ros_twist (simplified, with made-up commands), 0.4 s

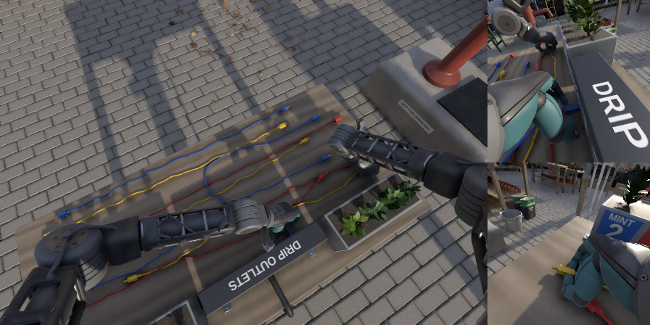R 459 -504 -4, 22 -33 -92, -84 -55 -1, 3, tips 18 34 106, 18 59 106, 6 44 67, -10 41 59. L 291 -165 28, -34 -15 -93, -44 90 2, 14, tips 17 -26 106, 17 -68 107, 6 -43 74, -10 -40 66. Base. Camera 217 -11 794, 39 -8 -92, -19 -98 0

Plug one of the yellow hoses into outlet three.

right_twist: {linear: {x: -0.003, y: -0.002, z: 0.000}, angular: {x: 0.00, y: 0.00, z: 0.00}}
right_gripper: {position: 0.000}
right_thumb: {thumb_x: -0.001, thumb_y: -0.002, thumb_z: 0.000}
right_index: {index_x: 0.000, index_y: 0.000, index_z: 0.000}
right_middle: {middle_x: 0.000, middle_y: 0.000, middle_z: -0.005}
right_ring: {ring_x: 0.000, ring_y: 0.001, ring_z: -0.005}
left_twist: {linear: {x: 0.000, y: 0.000, z: 0.000}, angular: {x: 0.00, y: 0.00, z: 0.00}}
left_gripper: {position: 0.014}
left_thumb: {thumb_x: 0.000, thumb_y: 0.000, thumb_z: 0.000}
left_index: {index_x: 0.000, index_y: 0.000, index_z: 0.000}
left_middle: {middle_x: 0.000, middle_y: 0.000, middle_z: 0.000}
left_ring: {ring_x: 0.000, ring_y: 0.000, ring_z: 0.000}
cmd_vel: {linear: {x: 0.000, y: 0.000}, angular: {z: 0.000}}
